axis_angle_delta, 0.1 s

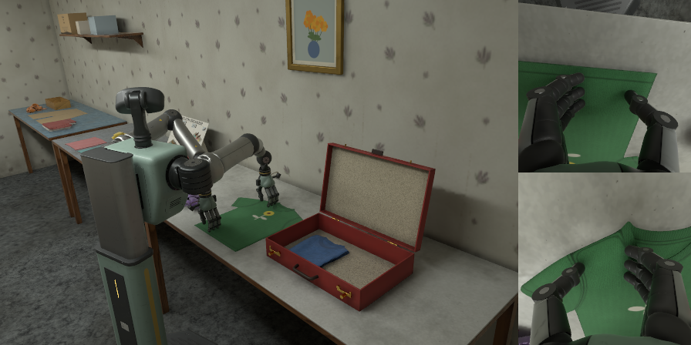R 685 -102 23, 0 0 -100, -25 -97 0, 59, tips 0 -40 145, 23 37 146, 0 37 146, -23 37 146. L 344 -6 22, 0 0 -100, 25 97 0, 60, tips 0 40 145, 23 -38 147, 0 -38 147, -23 -38 147. Base. Camera -918 -1252 949, 75 55 -36, 58 -82 -6

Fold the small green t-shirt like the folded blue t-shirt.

right position: 0.0 0.0 -0.2; thumb: 0.0 -0.1 0.0; index: 0.0 0.0 0.0; middle: 0.0 0.0 0.0; ring: 0.0 0.0 0.0
left position: 0.0 0.0 -0.2; rotation: -0.81 -0.59 -0.04 0.1; gripper: 6.0; thumb: 0.0 0.1 0.0; index: 0.0 0.0 -0.1; middle: 0.0 0.0 -0.1; ring: 0.0 0.0 -0.1
base: 0.0 0.0 0.0
